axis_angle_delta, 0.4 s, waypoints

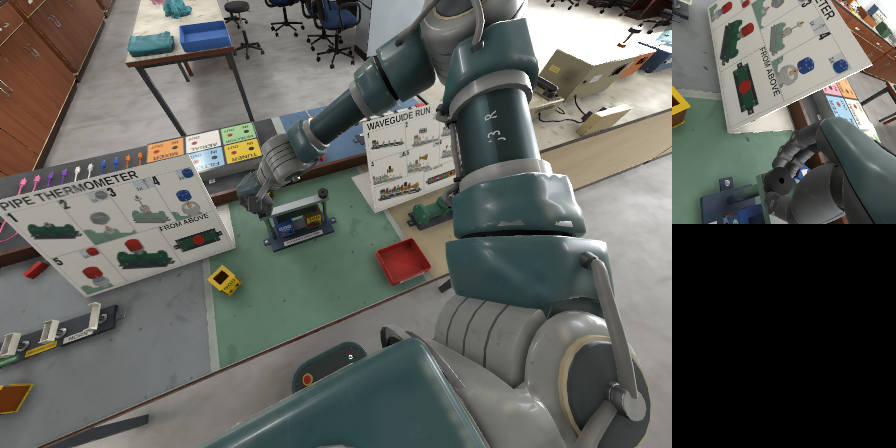R 524 6 169, 1 0 -100, 68 73 1, 22, tips 15 28 125, 23 65 125, 5 65 126, -10 43 56, -22 41 51. Base. Head -24 57. Camera 117 -31 656, 49 -22 -84, -41 -91 0

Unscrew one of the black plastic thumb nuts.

position: 0.1 0.1 0.0; rotation: 0.06 0.10 -0.99 4.3; gripper: 2.0; thumb: 0.0 0.0 0.0; index: 0.0 0.1 0.0; ring: 0.0 0.0 0.0; little: 0.1 -0.1 0.0
base: 0.0 0.0 0.0
